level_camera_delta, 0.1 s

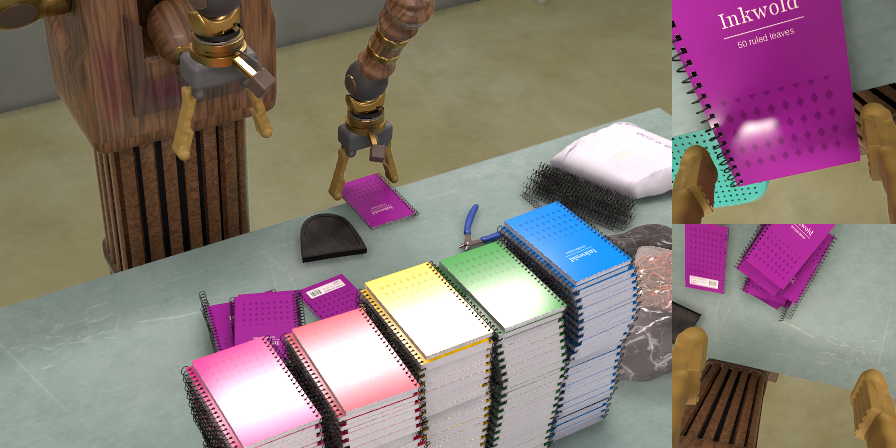R -136 749 1190, 0 100 0, -88 0 -48, 100. L 63 1095 1594, 0 100 0, -88 0 -47, 100. Camera 1108, 1 60 80, 100 -1 0

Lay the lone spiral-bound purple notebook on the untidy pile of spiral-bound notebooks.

R500500500500500500500 L499504500500501501500
